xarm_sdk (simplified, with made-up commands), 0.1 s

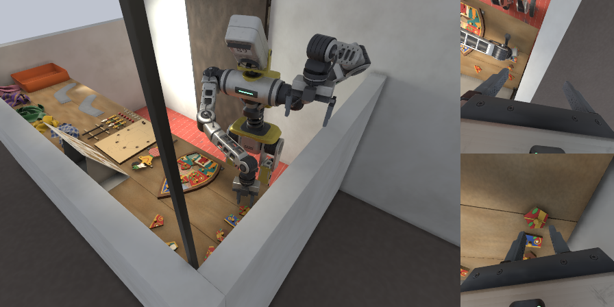R 440 172 74, 14 4 -99, -24 97 0, 46. L 377 339 539, 0 0 -100, 0 100 0, 110. Base. Camera 1062 454 960, -65 -37 -66, -49 87 -1
right.set_servo_cartesian([440.5, 171.8, 73.7, 180.0, 8.3, -166.2])
right.set_gripper_position(358)
left.set_servo_cartesian([376.7, 338.6, 538.9, 180.0, 0.0, -179.9])
left.set_gripper_position(850)
base.move(0.0, 0.0, 0.0)

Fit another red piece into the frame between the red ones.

right.set_servo_cartesian([440.7, 171.1, 69.2, 179.9, 8.4, -166.2])
left.set_servo_cartesian([376.7, 338.7, 538.9, 180.0, 0.0, -179.9])
base.move(-0.1, 0.0, 0.0)
